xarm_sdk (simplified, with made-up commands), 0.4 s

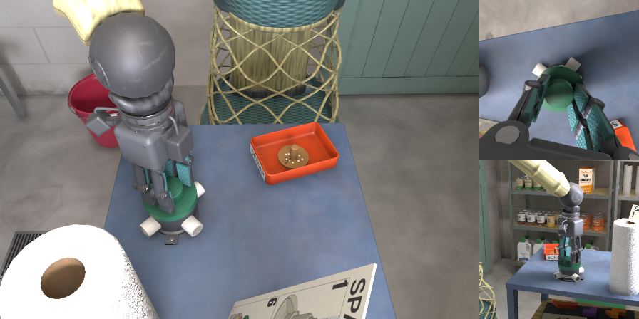R 738 -243 84, 0 1 -100, -89 45 0, 42. Camera 1082 -141 555, -64 1 -77, 3 100 0
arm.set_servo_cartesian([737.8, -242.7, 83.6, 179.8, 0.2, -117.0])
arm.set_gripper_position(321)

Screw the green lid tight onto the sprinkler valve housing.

arm.set_servo_cartesian([737.9, -243.1, 80.2, 179.8, 0.3, -125.3])
arm.set_gripper_position(250)
